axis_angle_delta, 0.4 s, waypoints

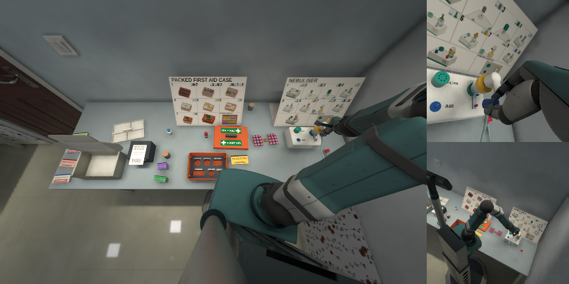R 466 -240 200, -5 -11 -99, 92 -38 0, 4, tips 17 34 124, 16 59 125, 7 45 63. Base. Camera -3 190 822, 38 12 -92, 29 -96 0

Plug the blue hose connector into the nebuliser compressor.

position: -0.2 5.0 -6.7; rotation: -0.09 0.04 1.00 6.1; gripper: 0.0; thumb: 0.3 2.6 -1.1; index: 0.4 -2.6 -1.2; middle: 0.0 0.0 0.0
base: 0.0 0.0 0.0
